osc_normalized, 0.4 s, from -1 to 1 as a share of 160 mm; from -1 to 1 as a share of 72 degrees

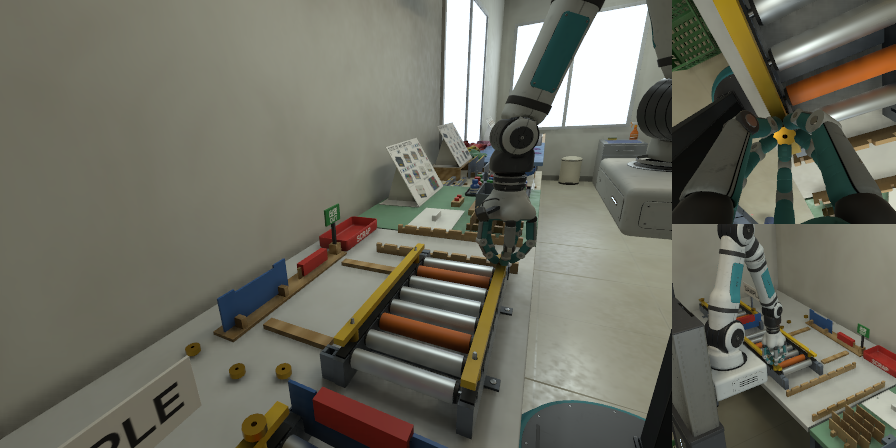R 335 133 103, 0 0 -100, 24 -97 -1, 21, tips 0 -17 146, 16 -10 146, 14 13 147, -10 16 146, -17 -2 146. Base. Camera 294 873 421, 50 -81 -31, -86 -50 -8

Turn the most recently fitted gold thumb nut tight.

[-0.004, -0.004, 0.000, 0.000, 0.000, -0.010, 0.92, 0.000, 0.000, 0.000, 0.005, 0.018, 0.000, -0.018, 0.008, -0.007, 0.000, 0.000, 0.000, 0.007, -0.022, -0.007, 0.000, 0.000, 0.000]
